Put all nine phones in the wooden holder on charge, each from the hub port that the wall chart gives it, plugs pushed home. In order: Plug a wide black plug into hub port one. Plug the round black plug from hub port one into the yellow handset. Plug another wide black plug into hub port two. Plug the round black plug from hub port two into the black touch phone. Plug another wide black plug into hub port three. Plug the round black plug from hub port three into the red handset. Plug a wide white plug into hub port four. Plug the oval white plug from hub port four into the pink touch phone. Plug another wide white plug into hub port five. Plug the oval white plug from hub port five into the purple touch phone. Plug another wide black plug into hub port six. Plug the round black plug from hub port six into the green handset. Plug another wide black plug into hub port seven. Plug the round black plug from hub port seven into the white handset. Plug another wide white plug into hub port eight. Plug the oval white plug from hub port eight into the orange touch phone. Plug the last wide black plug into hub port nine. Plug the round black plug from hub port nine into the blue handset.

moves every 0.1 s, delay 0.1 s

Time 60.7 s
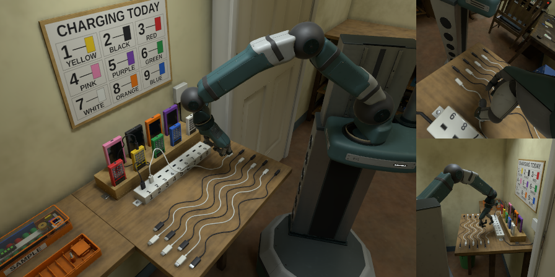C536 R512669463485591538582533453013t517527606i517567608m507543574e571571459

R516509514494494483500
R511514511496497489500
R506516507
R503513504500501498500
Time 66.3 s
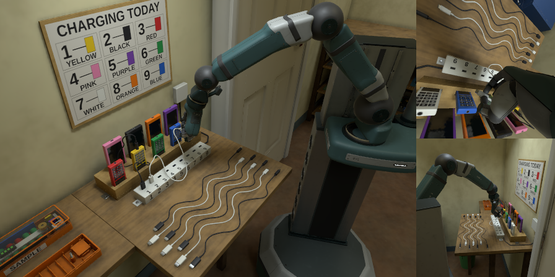C536 R480653471444562555502568427001t517534607i519556608m507545564e583558462

R465481493490511526500
R465482493489511526500
R466482493488510527500
R466482492487508526500
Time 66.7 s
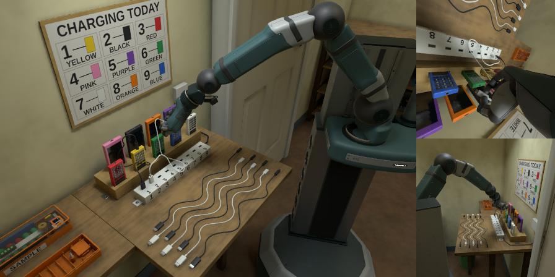C536 R465644469434547559466551421001t517534607i519556608m507545564e583558461

R466482492486507526500
R467484494487506525500
R469488496488504522500
R473495499490503516500
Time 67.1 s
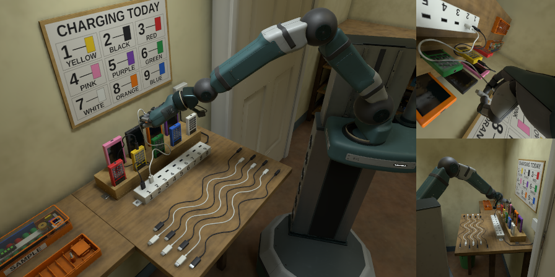C536 R450636467426533559444518419001t517535607i519556608m507545564e578563461

R478502503494502511500
R484507505497501506500
R489509505499501503500
R495506503t501504498i500496498
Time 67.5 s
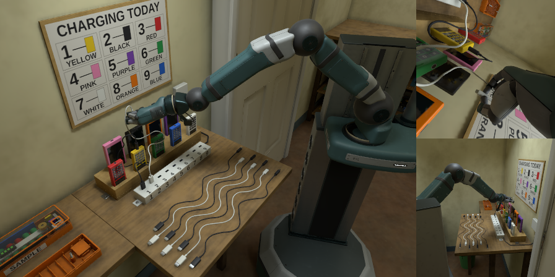C536 R440635468423527558439500421001t517534607i519556608m507545564e572570461

Rt501503499i500497499m500499501
Rm500499502
R500500500i501497498m500499503
hold
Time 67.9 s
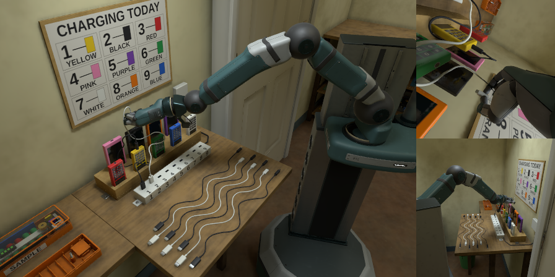C536 R439636468423526559439499421001t517534607i518556609m507544565e570572462

hold
R501504499t501506497i501494497m500500501
R502509498499500499500t501509496i501491495
R501512498t501511495i501490494m500500498
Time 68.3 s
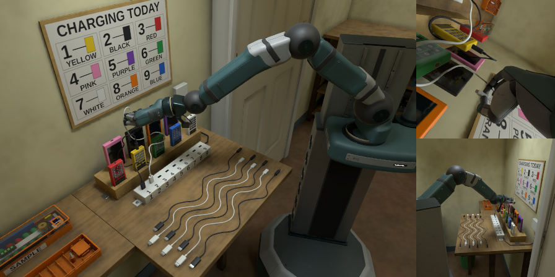C536 R439637468423526559439499421001t518534607i519556609m507544567e570572462

R500510499i502490494
R500506500m500500497
Rm500501498
hold
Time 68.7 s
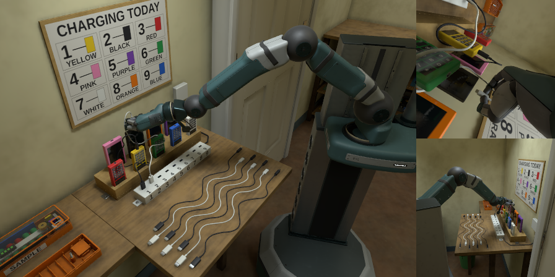C536 R439641468424527559439499421000t518535607i519556609m507544565e569573461

R500500500
hold
R500502500500500501500
R501504500501500503500
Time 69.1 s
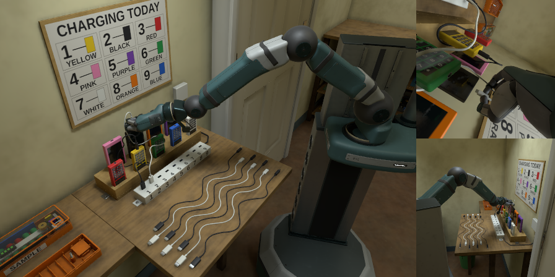C536 R439641468424527559439499421001t518535607i519556609m507545564e569573461

R501505500
R500505500
R500504500
R500505500
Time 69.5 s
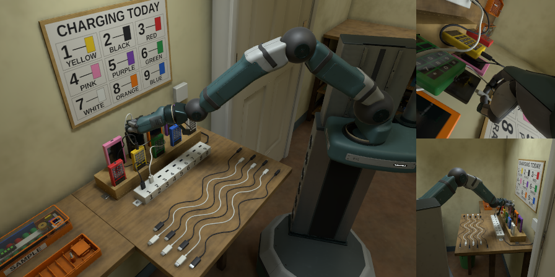C536 R440643468423525559439498421001t518535607i519556609m507545564e568575461

R500506500500500500500t502512493i502488492m500500499
R500508500t502514492i502486491
R501509500t503516491i503484490
R501510501t504518489i503483488
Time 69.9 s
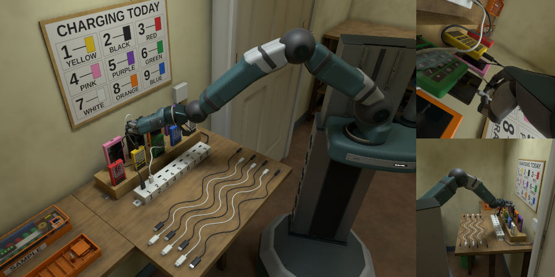C536 R439644468423524559439498421000t516536606i520556608m507545563e567575461

Rt504520488i503481487
R500509502t505520487i504480486
hold
Rt505520487
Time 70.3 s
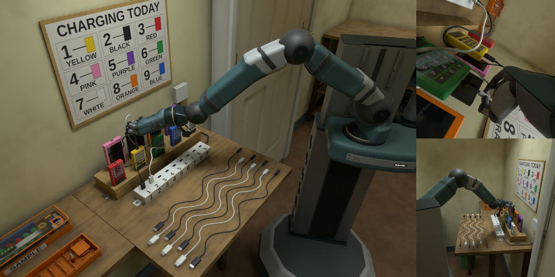C536 R439645468423524559439497421000t515536606i519556609m507545563e567576461

R501508501
hold
hold
R501506501
R501503501
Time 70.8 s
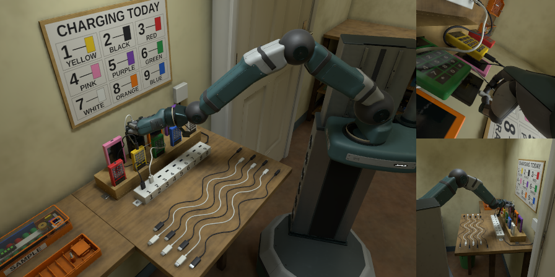C536 R440645468423524559439497421000t515536606i519556609m507545563e567576462

hold
R500507501
R501510501
R501513501
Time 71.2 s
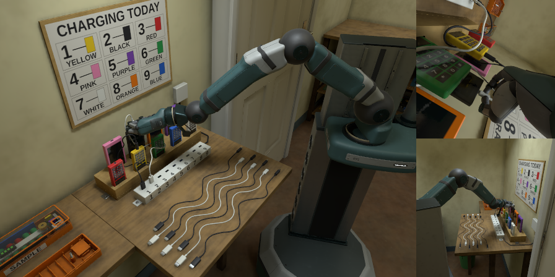C536 R440645468423524559439497421000t515536606i519556609m507545563e567576462

R501514501500500499500
R500512502
R501510502
hold
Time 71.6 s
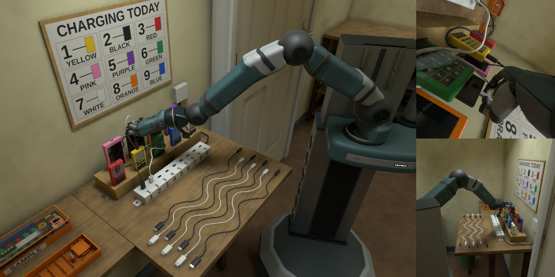C536 R440646468423523559439497421000t514536606i519556609m507545563e567577462

hold
R501506502
R501503502t506513493i503487491m500499503
R501502501t504502498i500499497m500498507
Rt504494501i499508499m499500508
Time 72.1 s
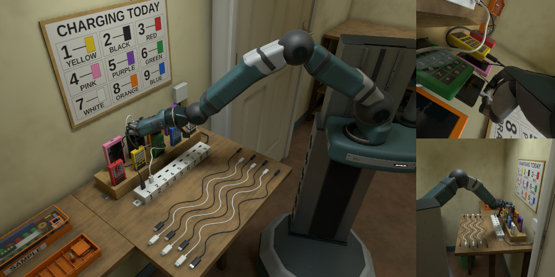C536 R440646469423524559439497421000t514536606i518556609m507545563e567576462

Rt503492500i499509499m499501506
Rt502491501i499508500m500500505
Rt500496500
R500500500t499500500i500501500m500499503
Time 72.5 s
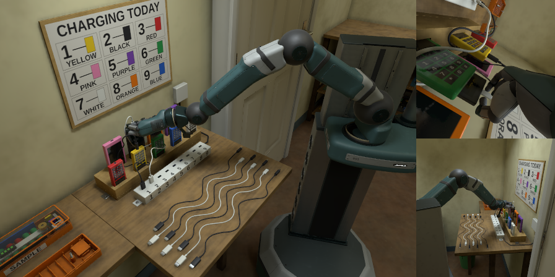C536 R440646469423524559439498421010t518529606i518565608m506544572e567576462

Rt499501500i500499500
R500499500t500504500i501495500
R500495500t501505498i501495498m500500499
R500490500t500503500i500497500m500501500
R499488500t500504498i500495498m500500499
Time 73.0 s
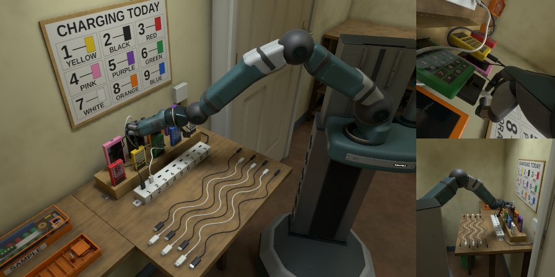C536 R440646469423524559439498421006t518531606i518563607m506543574e567576462

R499488499t500500501i500500501m500500501
R497490499t501502498i501495498m500500499
R496493498t500498501i500502501m500500501
R497497499
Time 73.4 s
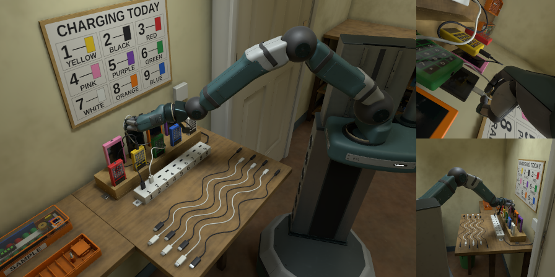C536 R439641469423524559439498421003t518534606i518560607m506543574e568574462

hold
hold
Rt500504500i500496500
hold
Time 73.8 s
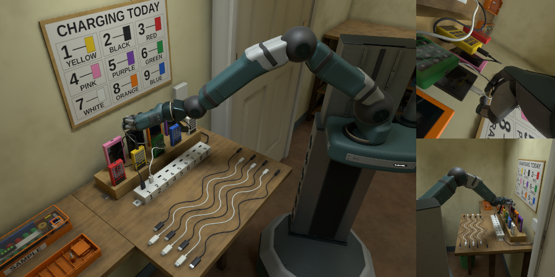C536 R438640468423524559439498421005t518533606i518561607m506543574e568574462

Rt500504500i500496500
Ri501496500
Rt500502500i501496500
Ri501495500
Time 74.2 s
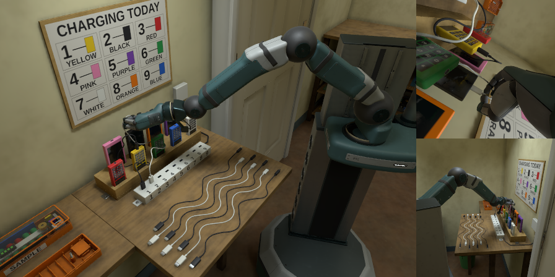C536 R438640468423524559439498421000t518536606i519557608m506543574e568574462

Rt500502500i500496500
Rt500503500i500496500
Rt500504500i500496499
Rt500505500i500495499
Rt501503499i501495498
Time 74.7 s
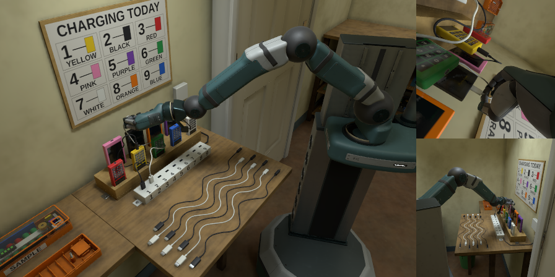C536 R438640468423524559439498421000t517538607i519552608m506543574e568574462

Rt501504498i501496498m500500499
Rt501507496i501494496m500500497
Rt501509494i501492494
Ri502492495m500500497
Rm500500497
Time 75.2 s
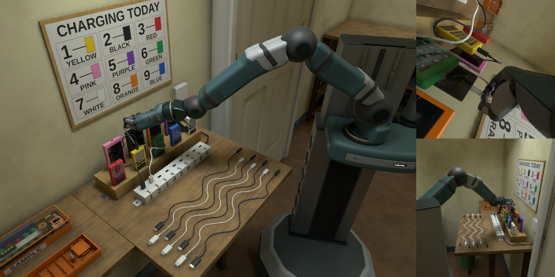C536 R438640468423524559439498421000t517539607i520551608m506543572e568574462

Rm500500497
Rt501508496i501494496m500500497
Rm500500497
Rm500500497
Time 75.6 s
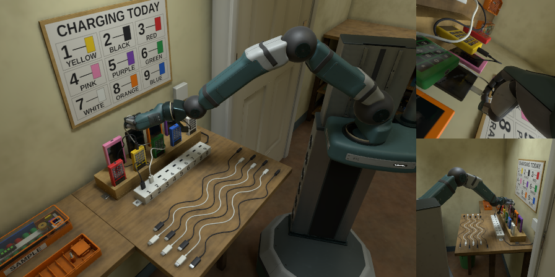C536 R438640468423524559439498421000t517539607i519550608m506543569e568574462

R500501500m500500497
R500503500m500500497
R500505500i501493496
R500506500t502509495m500501498
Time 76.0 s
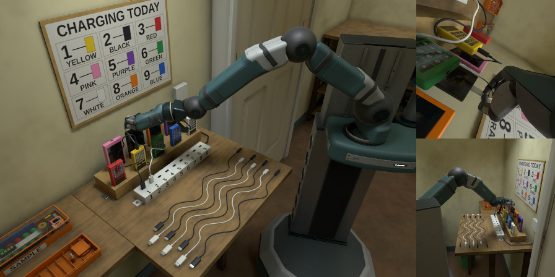C536 R439640468423524559439498421000t517539607i519551608m507543564e568574462

R500507500
R500509501m500501499
R500510501
Rt501508496
hold
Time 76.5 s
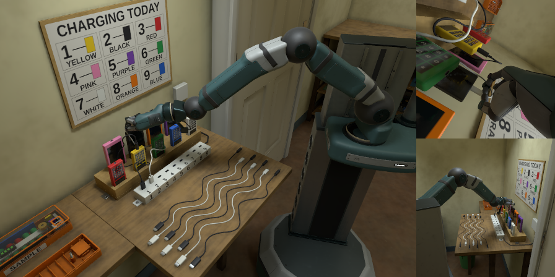C536 R438640468423524559439497421000t518540606i522549607m507545563e568575462

hold
R501506501t501506496i499496497m500500501
R501503501t500500499i498502499m500499505
R500502501t500493501i496513501m500501507
Rt500490501i495515502m500501508
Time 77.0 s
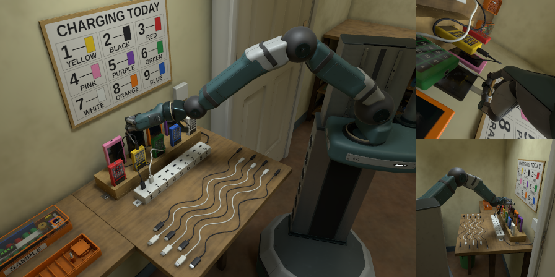C536 R439640468423524559439497421000t518539606i522550606m507544566e568574462

Rt500489501i495514501m500500506
Rt500494500i497509501m500499504
Rt500498500i498505500
Rm500500501
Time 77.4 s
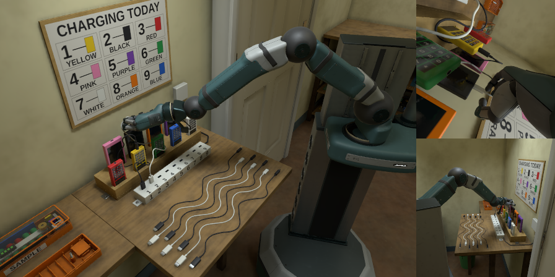C536 R438641469423524559439498421012t518528607i517566608m507544573e568574462

Rm500500501
R502499498t499496500i498505500
R513493491500499500500
R524486481498498500500i498505499
R530485472490498497500
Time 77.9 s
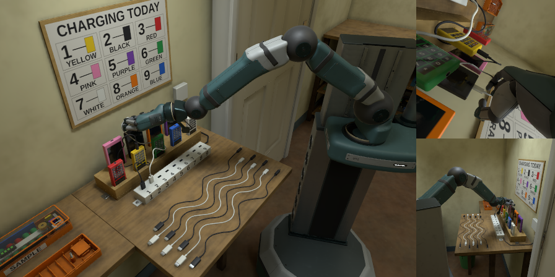C536 R440640467422524558440498420016t517526607i517571608m507544574e570572461

R530490467481499494500i499500500
R526497468475501492500i500497500
R523502469472503490500
R520506471471504489500
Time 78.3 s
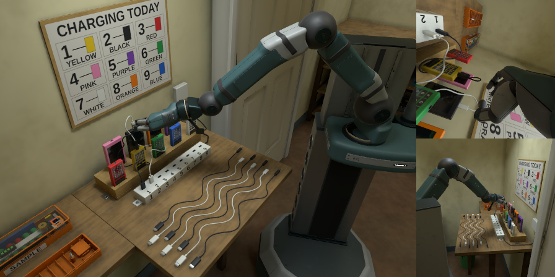C536 R453636454424542549440483422018t517525607i517572608m507544574e579562458

R518508472472505490500i500499500
R515511474472507489500
R513513475473508489500
R512515477474508489500
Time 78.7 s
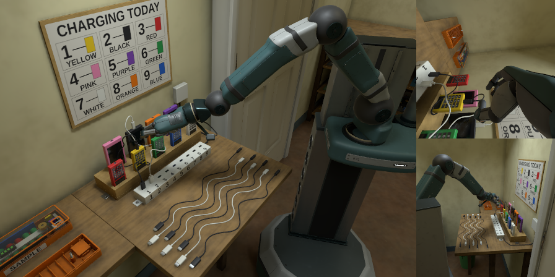C536 R460640443434567534432465435017t517525607i517570607m507544574e583559455

R512516477474509489500
R512516477474510488500
R512516478474511488500
R511516478475512488500
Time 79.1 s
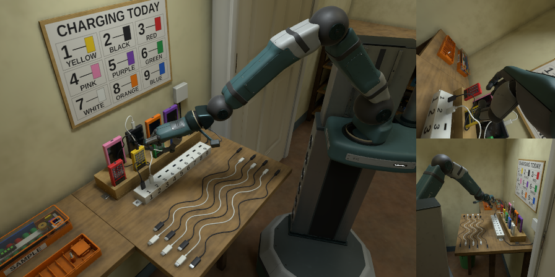C536 R466648432451587508417457464017t517525607i517570607m507544574e583559453

R511517477475512488500
R510519478476513487500
R509522480476514487500
R506523482477515488500
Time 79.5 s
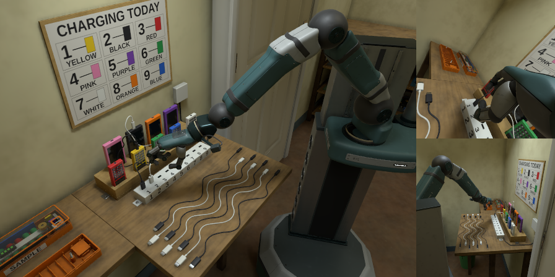C536 R471654423465593485407464491017t517525607i517570607m507544574e582561450

R505525484478515488500
R503527485480515488500
R502527486482514489500
R501525486487510492500
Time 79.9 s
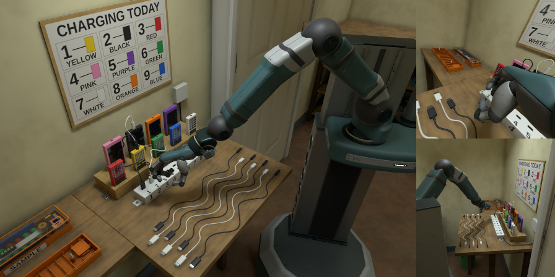C536 R474666414477588459404486523017t517525607i517570607m507544574e577566447

R499522486492505496500
R498518489
R498512492499500499500
R499506495
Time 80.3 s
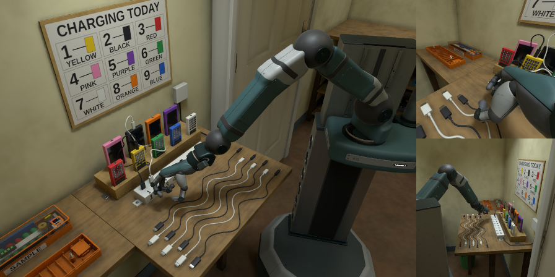C536 R474675408480584449406497534017t517525607i517570607m507544574e573572444

hold
hold
hold
hold
R496508491499499500500
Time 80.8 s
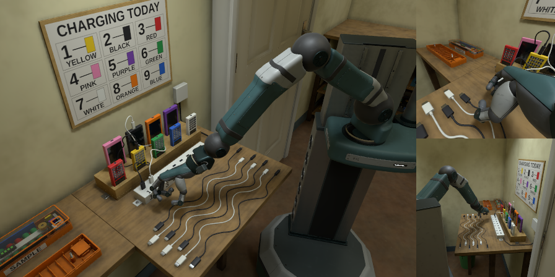C536 R474677407480584449406498533017t517525607i517570607m507544574e572573444

R493517481498499500500
R492521478498499500500
R493517481498499500500
R495513485
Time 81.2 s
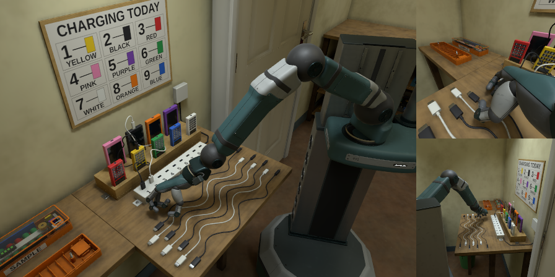C536 R471683400481583447405499532017t517525607i517570607m507544574e569579440

R496511489499499500500
R497509493
R499507495
R499506497
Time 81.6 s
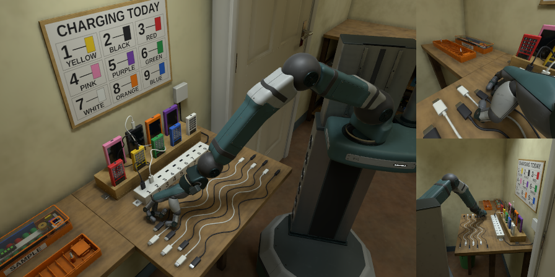C536 R469688395482582446405500531017t517525607i517570607m507544574e566584438

R500505499
R500504500
hold
Rt500499500
hold
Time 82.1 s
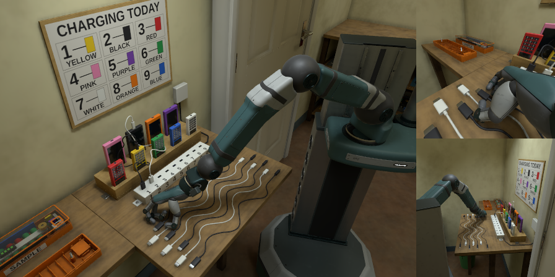C536 R469689395482582446405500531017t517525606i517570607m507544574e566585437

Rt501504500i501495500
Rt500504501
Rt500504501
Ri500495500
Rt500502500i500495500
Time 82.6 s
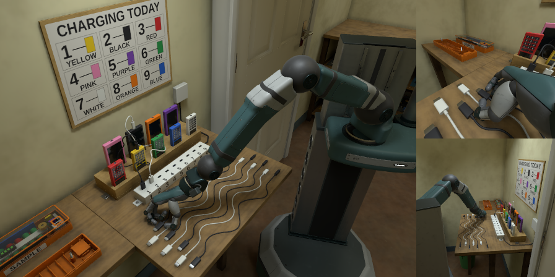C536 R469689394482582446405500531012t518527606i518565607m507544574e566585437

Rt500503500
Rt500504500i501495500
Ri501495500
Rt499504500
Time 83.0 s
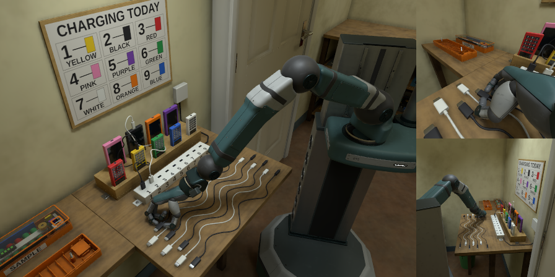C536 R469689395482582446405500531007t518530607i518559608m507544574e565586437

Rt499501499i500499499
Rt500505498i501495498m500500498
Rt500508496i501492496m500500497
Rt500509497m500500497
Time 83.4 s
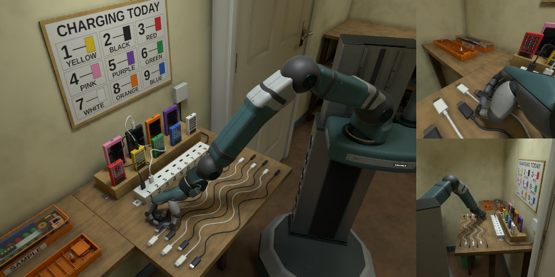C536 R469689395482582446405500531005t518531606i519558608m507544573e565586437

Ri501491496m500500497
Rm500500497
Rt500508496i502491495m500500497
Rt500509496m500500497
